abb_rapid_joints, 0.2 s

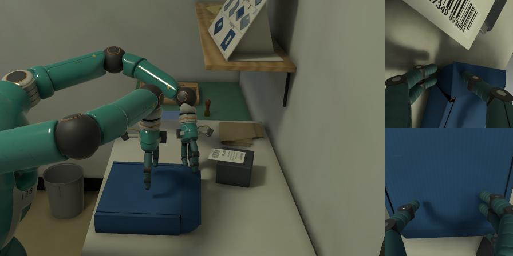R joints 120 36 -85 83 108 -85 -18, 486 16 106, -1 0 -100, 0 100 0, 99, tips 0 -59 146, 12 57 146, -12 58 146. L joints 109 61 -101 76 -42 51 -56, 611 150 44, 13 -54 -83, 24 -80 56, 40, tips 0 29 146, 12 -27 147, -12 -28 146. Torso joints 448. Base. Camera 594 -1054 765, 1 90 -43, 100 1 4
T_ROB_R: MoveAbsJ [120.1,35.7,-85.0,83.1,108.2,-85.2,-18.4], vmax, fine, tool0;
T_ROB_R: g_MoveTo 99.2;
T_ROB_R: Set_thumb [0.0,-58.7,145.6];
T_ROB_R: Set_index [11.5,57.3,146.4];
T_ROB_R: Set_middle [-11.5,57.8,146.3];
T_ROB_L: MoveAbsJ [108.6,61.5,-100.9,75.9,-41.9,50.8,-55.7], vmax, fine, tool0;
T_ROB_L: g_MoveTo 40.2;
T_ROB_L: Set_thumb [0.0,29.5,146.0];
T_ROB_L: Set_index [11.5,-27.5,146.6];
T_ROB_L: Set_middle [-11.5,-28.1,146.2];
Set_torso [448.3];
Set_base [0.0,0.0,0.0];

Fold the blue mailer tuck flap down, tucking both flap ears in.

T_ROB_R: MoveAbsJ [119.9,33.4,-85.1,83.1,107.2,-84.2,-16.8], vmax, fine, tool0;
T_ROB_R: g_MoveTo 99.3;
T_ROB_R: Set_thumb [0.0,-58.4,145.1];
T_ROB_R: Set_index [11.5,57.6,146.3];
T_ROB_R: Set_middle [-11.5,57.2,146.1];
T_ROB_L: MoveAbsJ [108.6,61.1,-101.1,75.8,-42.2,50.8,-55.5], vmax, fine, tool0;
T_ROB_L: g_MoveTo 37.9;
T_ROB_L: Set_thumb [0.0,26.7,145.9];
T_ROB_L: Set_index [11.5,-27.6,146.5];
T_ROB_L: Set_middle [-11.5,-27.4,146.2];
Set_base [0.0,0.1,0.0];
